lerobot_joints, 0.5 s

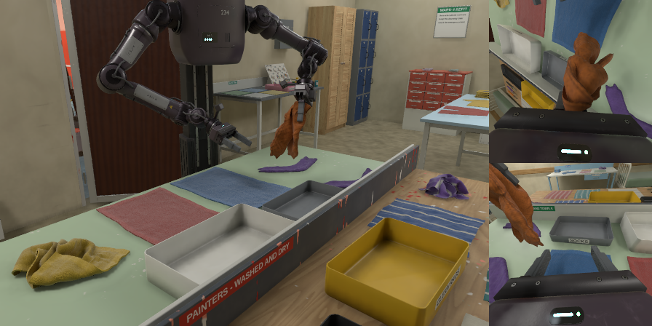R joints 17 45 -91 108 40 -18 -147, 386 -22 186, 75 51 -42, 56 -83 0, 80. L joints 17 63 -32 118 -57 -21 150, 453 190 276, 37 -39 -85, -47 71 -53, 8. Torso joints 945. Base. Camera 1564 -671 562, -83 46 -31, 49 87 0
{"right_j1.pos": 16.8, "right_j2.pos": 45.3, "right_j3.pos": -90.9, "right_j4.pos": 108.1, "right_j5.pos": 40.2, "right_j6.pos": -18.3, "right_j7.pos": -147.0, "right_grip.pos": 73, "left_j1.pos": 17.1, "left_j2.pos": 63.2, "left_j3.pos": -32.4, "left_j4.pos": 118.4, "left_j5.pos": -56.7, "left_j6.pos": -20.8, "left_j7.pos": 150.4, "left_grip.pos": 7, "t1.pos": 944.9, "forward.pos": 0.0, "left.pos": 0.0, "turn_left.pos": 0.0}

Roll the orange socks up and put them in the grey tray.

{"right_j1.pos": 16.8, "right_j2.pos": 45.3, "right_j3.pos": -90.9, "right_j4.pos": 108.1, "right_j5.pos": 40.2, "right_j6.pos": -18.4, "right_j7.pos": -147.0, "right_grip.pos": 73, "left_j1.pos": 4.4, "left_j2.pos": 73.8, "left_j3.pos": -30.3, "left_j4.pos": 113.2, "left_j5.pos": -42.8, "left_j6.pos": -9.8, "left_j7.pos": 140.5, "left_grip.pos": 5, "t1.pos": 944.9, "forward.pos": 0.0, "left.pos": 0.0, "turn_left.pos": 0.0}
